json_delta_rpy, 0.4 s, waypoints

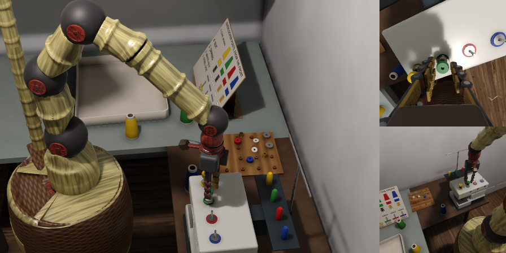R 368 -276 275, 0 1 -100, -65 -76 -1, 32. Base. Camera -168 -1185 1521, 33 65 -69, 89 -46 0

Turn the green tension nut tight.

{"arm": {"position": {"x": -0.7, "y": -0.2, "z": -0.7}, "rotation": {"roll": -0.3, "pitch": -0.8, "yaw": 53.5}}, "base": {"forward": 0.1, "left": 0.0, "turn_left": 0.0}}
